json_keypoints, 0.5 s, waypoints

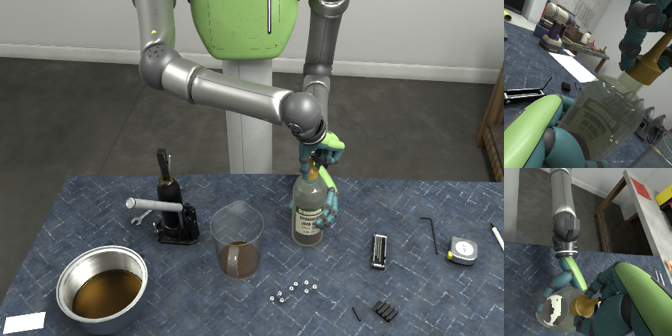R 500 151 227, 13 -10 -99, -75 65 -16, 14, tips 16 27 124, 16 68 125, 6 45 63, -10 43 56, -22 42 51. L 509 141 97, 72 -59 -36, -64 -77 -4, 65, tips 18 -9 124, 20 -91 126, 4 -88 125, -13 -91 121, -28 -90 109. Camera 1311 43 1006, -73 -2 -69, -1 100 -2
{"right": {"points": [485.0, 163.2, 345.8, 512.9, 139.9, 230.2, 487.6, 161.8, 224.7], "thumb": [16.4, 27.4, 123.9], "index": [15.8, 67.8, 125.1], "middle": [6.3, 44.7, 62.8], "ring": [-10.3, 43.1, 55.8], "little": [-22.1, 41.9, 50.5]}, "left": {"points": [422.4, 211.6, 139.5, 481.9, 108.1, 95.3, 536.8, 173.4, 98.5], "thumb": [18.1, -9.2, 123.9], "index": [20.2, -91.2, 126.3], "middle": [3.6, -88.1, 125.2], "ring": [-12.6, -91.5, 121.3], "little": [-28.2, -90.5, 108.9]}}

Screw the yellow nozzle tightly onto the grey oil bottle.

{"right": {"points": [502.1, 148.6, 339.2, 508.4, 143.3, 219.1, 493.3, 156.4, 219.3], "thumb": [19.3, 58.5, 111.8], "index": [20.6, 34.8, 111.0], "middle": [6.3, 44.8, 62.7], "ring": [-10.7, 42.6, 55.6], "little": [-21.4, 40.9, 51.3]}, "left": {"points": [421.5, 211.1, 138.4, 486.3, 113.9, 93.8, 531.4, 168.4, 96.6], "thumb": [15.2, -47.4, 115.9], "index": [20.0, -79.3, 127.6], "middle": [4.0, -73.8, 123.3], "ring": [-12.3, -85.7, 121.4], "little": [-27.8, -88.6, 109.7]}}
